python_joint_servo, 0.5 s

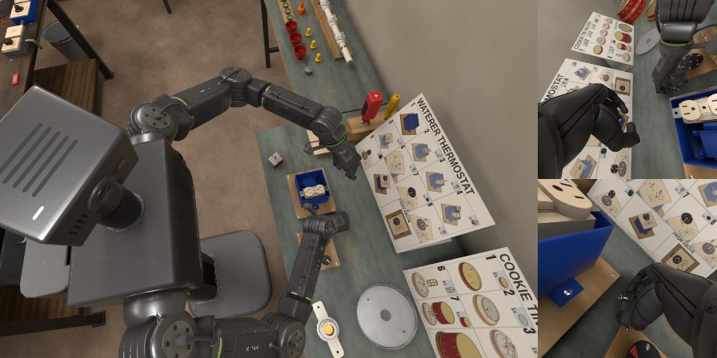R joints 35 15 -67 85 10 -61 59, 511 22 -1, -2 10 -99, 99 17 0, 9, tips 14 25 90, 15 55 92, 6 37 62, -9 34 55, -18 33 50. L joints 54 45 -63 97 70 -56 -18, 552 138 151, 11 6 -99, -50 87 0, 10, tips 15 -24 90, 15 -55 92, 5 -36 62, -8 -34 55, -18 -33 50. Torso joints 841. Base. Camera 289 -184 953, 3 40 -92, 98 -20 -6
right.servo_j([0.615, 0.264, -1.165, 1.476, 0.178, -1.063, 1.036])
right.gripper.move(0.009)
right.move_thumb(0.014, 0.025, 0.090)
right.move_index(0.015, 0.055, 0.092)
right.move_middle(0.006, 0.037, 0.062)
right.move_ring(-0.009, 0.034, 0.055)
right.move_little(-0.018, 0.033, 0.050)
left.servo_j([0.949, 0.779, -1.097, 1.694, 1.213, -0.970, -0.311])
left.gripper.move(0.010)
left.move_thumb(0.015, -0.024, 0.090)
left.move_index(0.015, -0.055, 0.092)
left.move_middle(0.005, -0.036, 0.062)
left.move_ring(-0.008, -0.034, 0.055)
left.move_little(-0.018, -0.033, 0.050)
torso.move(0.841)
base.move(0.000, 0.000, 0.000)

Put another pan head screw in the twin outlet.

right.servo_j([0.613, 0.262, -1.166, 1.468, 0.174, -1.056, 1.036])
right.gripper.move(0.001)
right.move_thumb(0.015, 0.030, 0.090)
right.move_index(0.015, 0.050, 0.092)
right.move_little(-0.018, 0.034, 0.050)
left.servo_j([0.949, 0.779, -1.098, 1.693, 1.213, -0.970, -0.311])
left.gripper.move(0.009)
left.move_thumb(0.015, -0.023, 0.091)
left.move_middle(0.005, -0.036, 0.061)
left.move_ring(-0.008, -0.033, 0.054)
left.move_little(-0.018, -0.033, 0.049)
